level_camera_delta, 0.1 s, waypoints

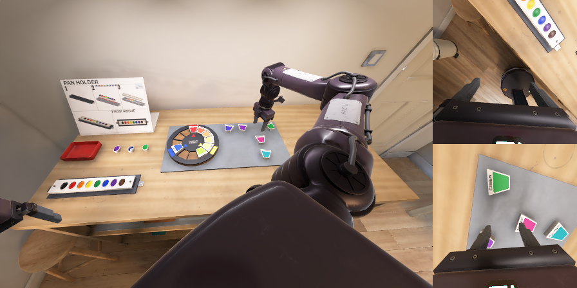R 239 550 594, 0 100 -1, 42 0 -91, 61. L -448 398 46, 0 100 0, 72 0 69, 110. Base. Head -44 50. Camera 626, 0 77 64, 100 0 0

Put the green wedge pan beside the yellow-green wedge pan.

R575501539501504500500 L500500500 B500500500 E500500
